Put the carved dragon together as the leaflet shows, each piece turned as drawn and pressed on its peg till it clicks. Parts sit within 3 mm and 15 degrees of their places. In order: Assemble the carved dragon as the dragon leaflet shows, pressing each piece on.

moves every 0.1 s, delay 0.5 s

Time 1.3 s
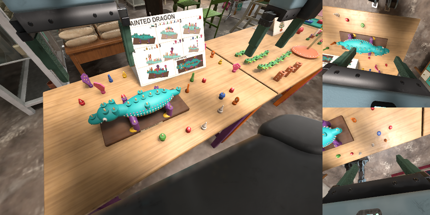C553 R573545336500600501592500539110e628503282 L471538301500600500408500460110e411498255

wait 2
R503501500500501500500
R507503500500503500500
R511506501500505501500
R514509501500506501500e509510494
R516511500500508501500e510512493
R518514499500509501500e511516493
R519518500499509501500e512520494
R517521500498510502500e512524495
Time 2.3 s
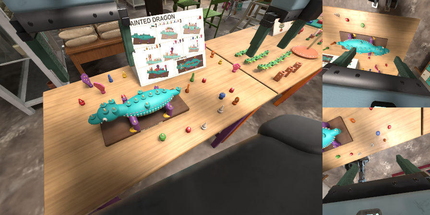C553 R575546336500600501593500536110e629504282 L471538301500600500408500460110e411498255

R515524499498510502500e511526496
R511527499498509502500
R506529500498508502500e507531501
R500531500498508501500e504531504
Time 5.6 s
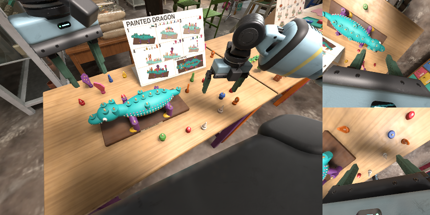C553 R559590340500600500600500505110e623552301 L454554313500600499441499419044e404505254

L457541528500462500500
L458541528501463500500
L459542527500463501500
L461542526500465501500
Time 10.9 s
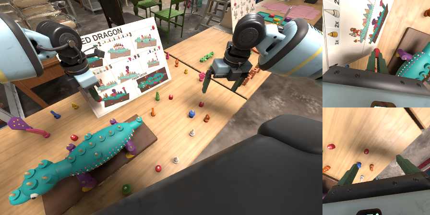C553 R559590340499600499600501505110e623552300 L438592330499600499569500428007e405521261

hold
hold
R488501503500503500460 L510494489500501500500
R473501506500506500460 L522487476
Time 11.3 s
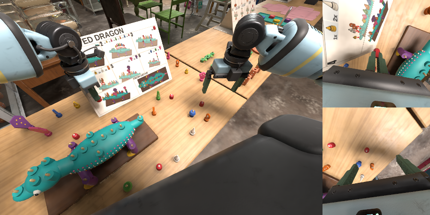C553 R559590340500600500600500505110e623552301 L438591330500600500569500428007e405521262

R458501509500510500460 L533480464500502500500
R449502512500513500460e457506530 L540477456500503500500
R444503513500513499460e454495530 L543477453500503500500
R442503513501514499460e452494527 L542481454499503499500
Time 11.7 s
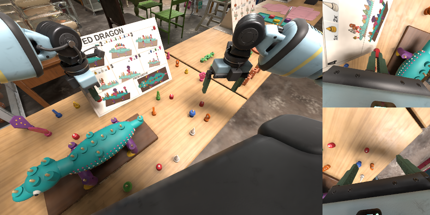C553 R558590340500600500600500504110e621553302 L438591330500600500569500428007e404520262

R442504513501514500471e449496523 L533491463499502499500
R442505514501514500500e449494519 L524500474499502499500
R443507514501514500500e447496515 L513505487
R446509512500513500500e448500510 L504507496
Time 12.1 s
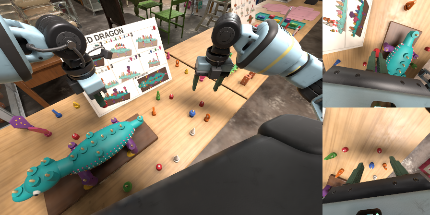C553 R542591344499600499600500491067e609557312 L451584316499600501567501426007e403513258

R457511509500510501500 L500506499
R472512507501506501500 L500504500
R487512504501503501500
R496510501
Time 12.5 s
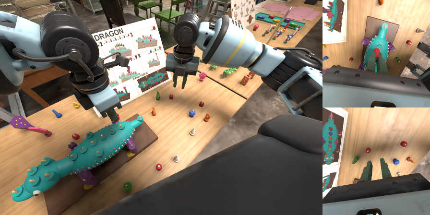C553 R514593351501600500595499467024e580553324 L466580300500600500564500423007e405507257

R500507500
hold
hold
hold
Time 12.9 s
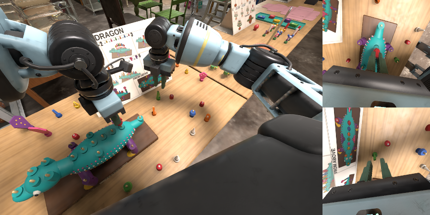C553 R499597354500600499590499456024e568554325 L467582299501600500564499423007e405508257

R502511500500501500500 L499502500
R503523499500502500500 L498504500
R502530499 L499507500
R500529500 L500508500
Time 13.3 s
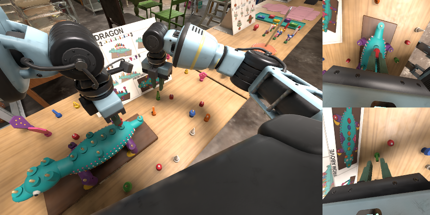C553 R497600354500600500589500455024e567556325 L467582299500600500564500423007e405508257

R500521500 L500509500
R500510500500500500476 L500510500
L500512500e502501502
L500512500e503500502
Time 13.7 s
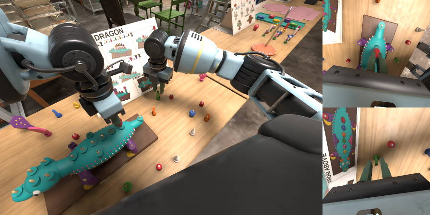C553 R498606354500600500588500453024e568558324 L466583299500600500564500423007e404508257

L500509500e501503502
L500508500
L500505500
L500501500
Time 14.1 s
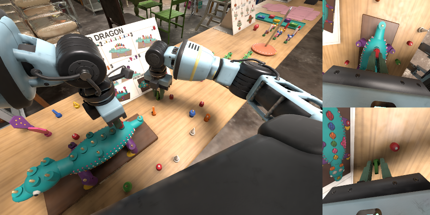C553 R498614354500600500588500453017e568563323 L466587299501600500564500423007e404510258

hold
R500500500
L500500500
hold
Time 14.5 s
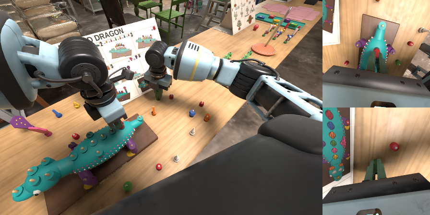C553 R498614354500600500588500453007e568563323 L466588300500600500564500423007e405510258

L500500500500500500511
hold
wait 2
R499498500 L499498500500500500506
R496489498500497500500 L497487501500501500500
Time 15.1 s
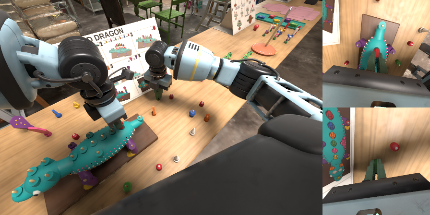C553 R498613354500600500588500453007e568563323 L466587299500600500564500423014e405510258

R491478495500491500500 L493475503500503500500
R481471488500480500500e487484504 L478472508500508500500
R471471480500470500500e478482504 L461476513500514500500
R466475476500465500500e474485502 L448487518500519500500
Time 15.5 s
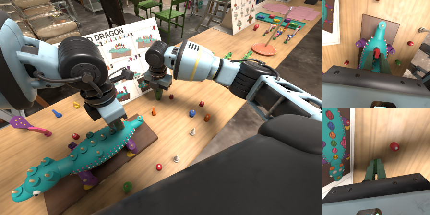C553 R498613354500600500588500453007e568563323 L466587299500600500564500423024e405510258

R466478474500463500500e472486501 L441497521500522500500
R469480474500462500500 L438505522500524501500
R470481472499462500500 L439510522500524501500
R471482471499463500500 L440514522500523501500
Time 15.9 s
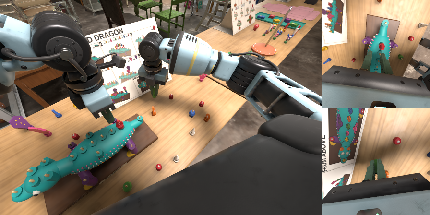C553 R490602349500600500598500480007e562557325 L457576303500600500554500416024e399507253

R473483470500463500500 L440518522501523501500e489516494
R475485469500462500500 L441521521501523501500
R477485467500462500500e478487495 L442523521500523500500
R479486467500463500500e479480495 L444528521500522500500
